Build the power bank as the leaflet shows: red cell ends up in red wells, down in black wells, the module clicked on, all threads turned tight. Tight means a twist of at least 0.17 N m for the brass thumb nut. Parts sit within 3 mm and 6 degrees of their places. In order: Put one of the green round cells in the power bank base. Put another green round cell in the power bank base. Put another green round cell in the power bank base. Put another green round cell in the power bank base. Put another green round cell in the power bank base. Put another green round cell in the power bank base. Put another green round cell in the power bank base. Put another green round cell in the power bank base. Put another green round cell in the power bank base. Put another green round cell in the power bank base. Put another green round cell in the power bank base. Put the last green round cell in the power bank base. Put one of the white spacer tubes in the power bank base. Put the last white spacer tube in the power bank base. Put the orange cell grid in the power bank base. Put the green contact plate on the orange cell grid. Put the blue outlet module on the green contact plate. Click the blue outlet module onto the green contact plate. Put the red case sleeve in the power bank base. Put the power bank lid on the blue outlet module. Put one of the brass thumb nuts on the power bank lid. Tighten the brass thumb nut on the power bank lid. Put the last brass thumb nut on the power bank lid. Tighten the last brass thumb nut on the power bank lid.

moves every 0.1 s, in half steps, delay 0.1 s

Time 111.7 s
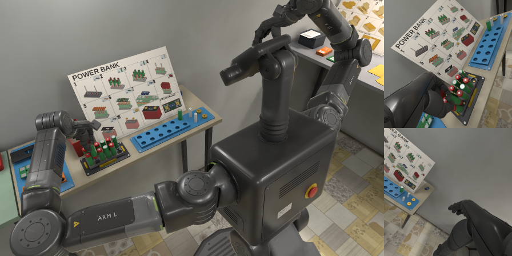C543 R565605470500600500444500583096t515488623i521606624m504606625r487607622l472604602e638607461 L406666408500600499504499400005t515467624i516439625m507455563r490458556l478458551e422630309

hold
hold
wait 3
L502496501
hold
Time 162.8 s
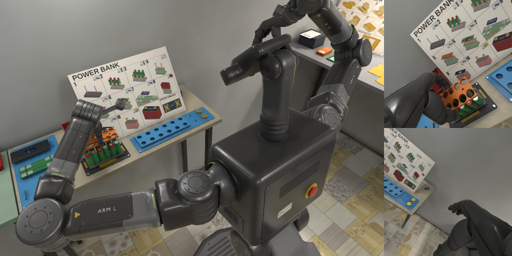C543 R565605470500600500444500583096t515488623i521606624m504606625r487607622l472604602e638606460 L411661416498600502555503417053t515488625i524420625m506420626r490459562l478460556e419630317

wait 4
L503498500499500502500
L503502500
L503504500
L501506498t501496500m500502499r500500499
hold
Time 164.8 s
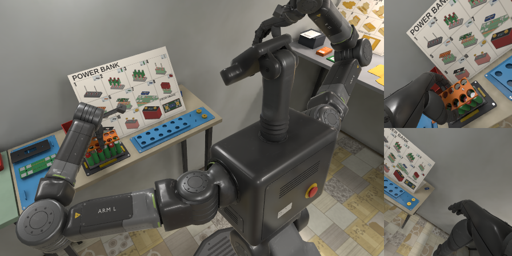C543 R565605470500600500444500583096t515488623i521606624m504606625r487607622l472604602e638606460 L411665416497600501554503416053t516488625i524420625m506420625r490459561l478460556e419631317

L501510498
L501510498
L501510498
L501510498
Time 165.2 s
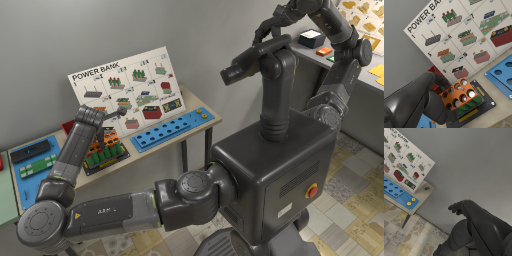C543 R565605470500600500444500583096t515488623i521606624m504606625r487607622l472604602e638606460 L411667416497600501554503416053t516488625i524420625m506420625r490459561l478460556e420632317

L501510498
L500510500
L500510500
L501510498
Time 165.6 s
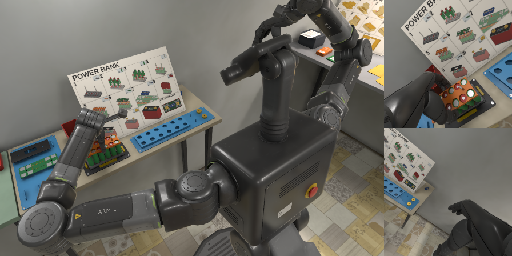C543 R565605470500600500444500583096t515488623i521606624m504606625r487607622l472604602e638606460 L411670416497600501554503416053t516488625i524420625m506420625r490459561l478460556e420633317

L501506498
L501502498
hold
hold
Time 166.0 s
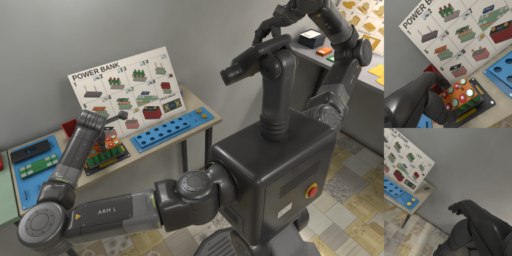C543 R565605470500600500444500583096t515488623i521606624m504606625r487607622l472604602e638606460 L411671416497600501554503416053t516488625i524420625m506420625r490459561l478460556e420633316

hold
Lt499496500m501501500
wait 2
Lt500498500i500501500m500501500
Lt501500500i499500500m499500500
Lt501501500i500499500m499499500
L501496498t500502500i500498500m500498500
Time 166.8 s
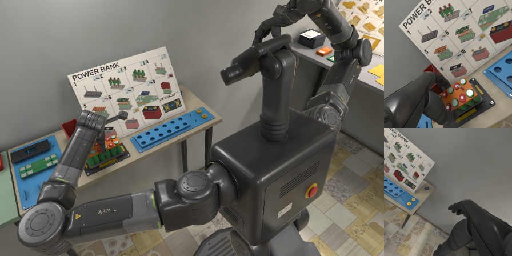C543 R565605470500600500444500583096t515488623i521606624m504606625r487607622l472604602e638606460 L411671416497600501554503416054t515489625i523420625m506419625r490459561l478460556e420633316

L501482498t500503500i500497500m500497500
L501464498t500503500i500497500m500497500
L502446501t500505500i500494500m500494500r500500502l500500501
L496436499l500500502
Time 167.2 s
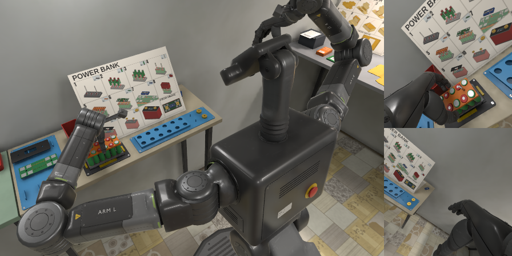C543 R565605470500600500444500583096t515488623i521606624m504606625r487607622l472604602e638606460 L411667416497600502554503416060t516492625i523416626m506416625r490459561l478460556e419632317

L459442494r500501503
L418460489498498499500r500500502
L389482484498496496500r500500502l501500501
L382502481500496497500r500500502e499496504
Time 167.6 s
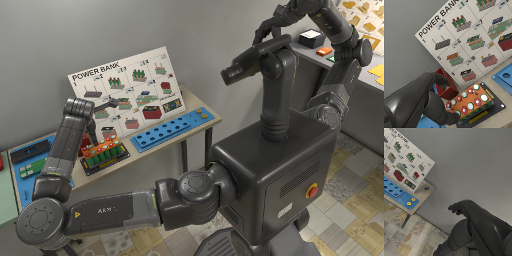C543 R565605470500600500444500583096t515488623i521606624m504606625r487607622l472604602e638606460 L401657415498600501555502417068t516495625i523412626m506412625r490460564l478460558e419630319

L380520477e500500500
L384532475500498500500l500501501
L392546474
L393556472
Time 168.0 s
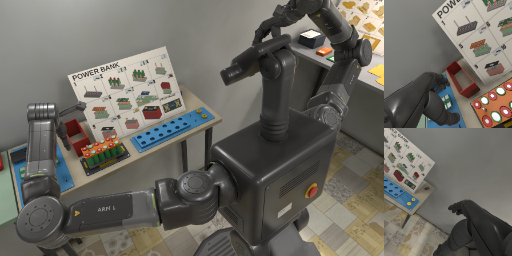C543 R565605470500600500444500583096t515488623i521606624m504606625r487607622l472604602e638606460 L377662411500600500556500417068t516495625i523412626m506412625r490460566l479461559e419631320

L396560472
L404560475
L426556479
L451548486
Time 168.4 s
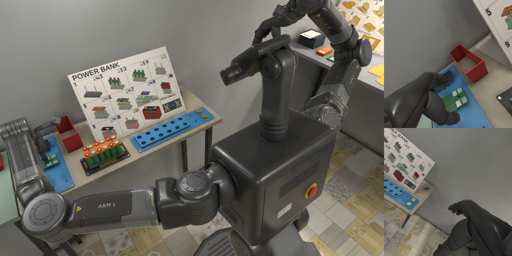C543 R564604470500600500444500583096t515488623i521606624m504606625r487607622l472604602e638606460 L357674406500600500556500417068t516495625i523412626m506412625r490460566l479461560e418635326

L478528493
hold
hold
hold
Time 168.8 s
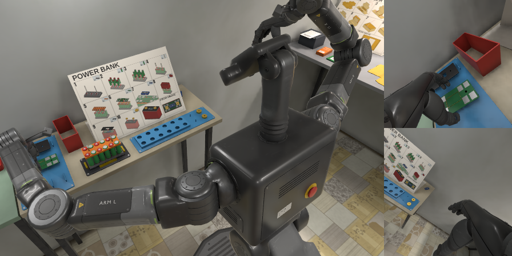C543 R564604470500600500444500583096t515488623i521606624m504606625r487607622l472604602e638606460 L352679405500600501556500417068t516495625i523412626m506412625r490460566l479461560e418636328

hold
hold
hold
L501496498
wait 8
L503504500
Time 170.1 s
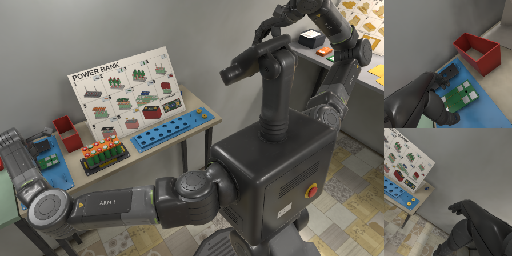C543 R564604470500600500444500583096t515488623i521606624m504606625r487607622l472604602e638606460 L352679405500600500557501418068t516495625i523412626m506412625r490460566l479461560e418636328

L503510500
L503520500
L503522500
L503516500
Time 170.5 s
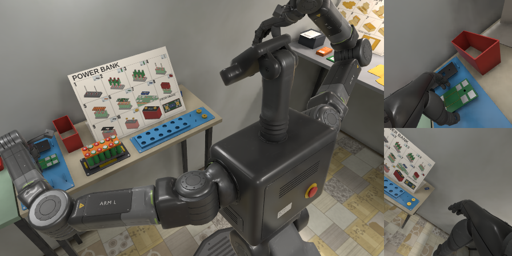C543 R564604470500600500444500583096t515488623i521606624m504606625r487607622l472604602e638606460 L352683405500600500557500418068t516495625i523412626m506412625r490460566l479461560e418638328

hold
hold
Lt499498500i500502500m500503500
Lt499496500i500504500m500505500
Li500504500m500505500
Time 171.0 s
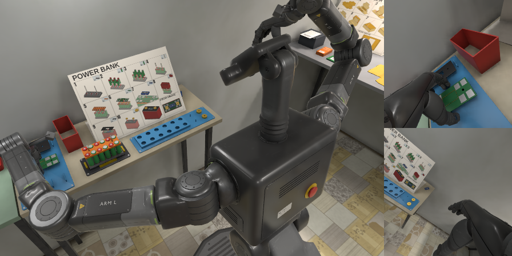C543 R564604470500600500444500583096t515488623i521606624m504606625r487607622l472604602e638606460 L353684405500600500557501418065t515494625i523414625m506414625r490460566l479461560e418638328

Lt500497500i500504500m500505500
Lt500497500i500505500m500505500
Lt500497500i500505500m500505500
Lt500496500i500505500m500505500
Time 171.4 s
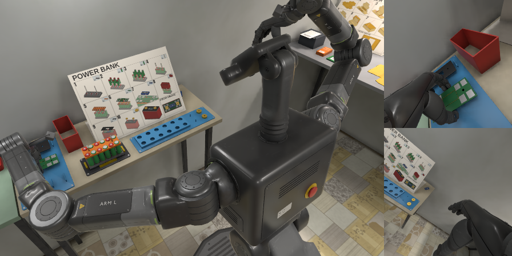C543 R564604470500600500444500583096t515488623i521606624m504606625r487607622l472604602e638606460 L352684405500600500557501418055t515490625i523420626m506420626r490460566l479461560e418638328

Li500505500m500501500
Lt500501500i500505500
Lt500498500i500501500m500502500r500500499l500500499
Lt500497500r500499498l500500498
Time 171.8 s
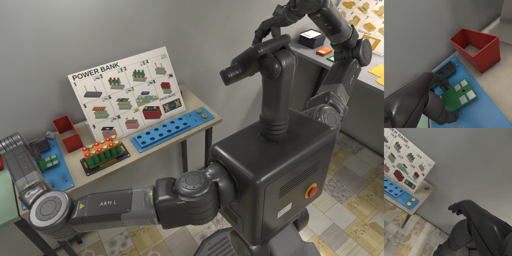C543 R564604470500600500444500583096t515488623i521606624m504606625r487607622l472604602e638606460 L352684405500600500557501418054t515491625i524423626m506421626r490460566l479461559e418638328

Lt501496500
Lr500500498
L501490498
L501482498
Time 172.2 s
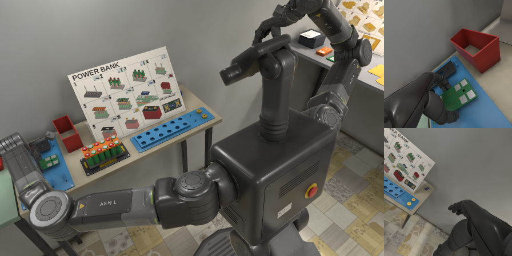C543 R564604470500600500444500583096t515488623i521606624m504606625r487607622l472604602e638606460 L353684405500600500557501418054t515490625i524421626m506422626r490460564l478461558e418638328

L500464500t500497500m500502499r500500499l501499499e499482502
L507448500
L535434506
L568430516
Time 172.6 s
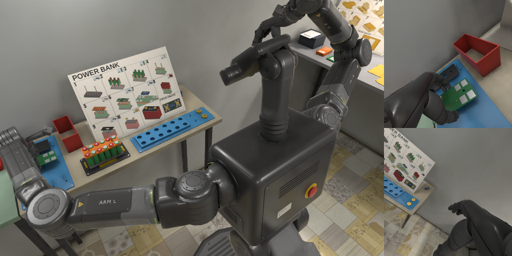C543 R564604470500600500444500583096t515488623i521606624m504606625r487607622l472604602e638606460 L355675405500600500557501418054t515490625i524421626m506422625r490460563l479460557e418634326

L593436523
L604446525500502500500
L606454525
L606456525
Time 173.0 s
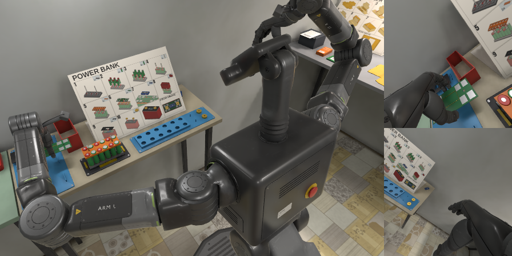C543 R565604470500600500444500583096t515488623i521606624m504606625r487607622l472604602e638606460 L374664410499600501556501417054t515490625i524421626m506422625r490460563l479460557e419632320

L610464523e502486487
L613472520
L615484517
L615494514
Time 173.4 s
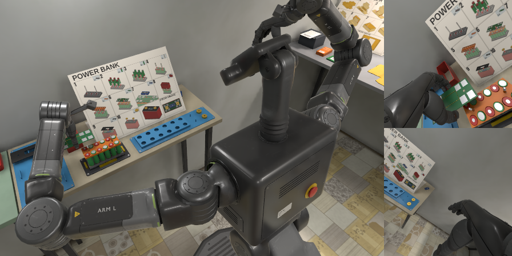C543 R565605470500600500444500583096t515488623i521606624m504606625r487607622l472604602e638606461 L396659414499600501556501417054t515490625i524421626m506422625r490460563l479460557e419630318

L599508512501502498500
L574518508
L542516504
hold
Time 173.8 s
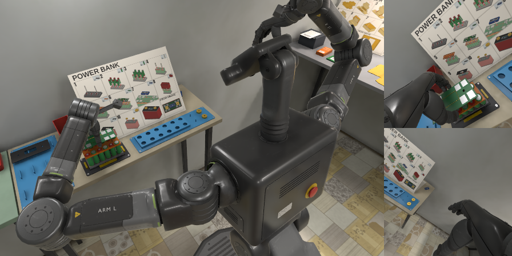C543 R565605470500600500444500583096t515488623i521606624m504606625r487607622l472604602e638606461 L411661416499600501555501417054t515490625i524421626m506422625r490460563l479460557e419631318

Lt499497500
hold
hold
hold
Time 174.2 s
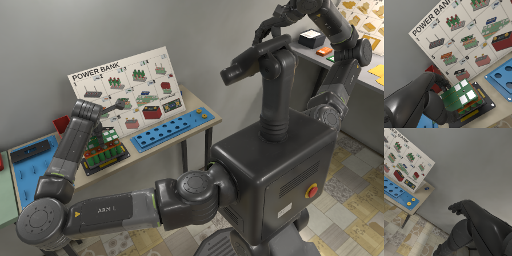C543 R565605470500600500444500583096t515488623i521606624m504606625r487607622l472604602e638606461 L411662416500600501555501417054t515490625i524421626m506422625r490460563l479460557e419631318

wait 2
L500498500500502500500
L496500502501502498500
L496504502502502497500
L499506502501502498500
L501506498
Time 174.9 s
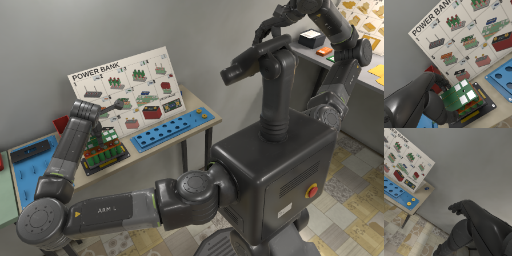C543 R565605470500600500444500583096t515488623i521606624m504606625r487607622l472604602e638606461 L411662417501600502554501416054t515490625i524421626m506422625r490460563l479460557e419631318

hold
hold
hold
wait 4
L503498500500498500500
